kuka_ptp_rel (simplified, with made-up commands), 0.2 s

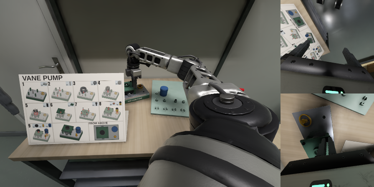R joints 72 70 -63 81 -98 99 127, 452 -468 109, 0 0 -100, -88 47 0, 8. L joints 108 18 -76 90 -72 109 -103, 402 39 288, 0 0 -100, 0 100 0, 110. Torso joints 429. Base. Head -52 36. Camera 94 -69 438, 50 -64 -59, -79 -62 0

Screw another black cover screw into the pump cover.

R: PTP_REL {A1 -0.75, A2 -0.29, A3 1.15, A4 -0.49, A5 -0.08, A6 0.52, A7 24.68}
R: GRIP(0.0)
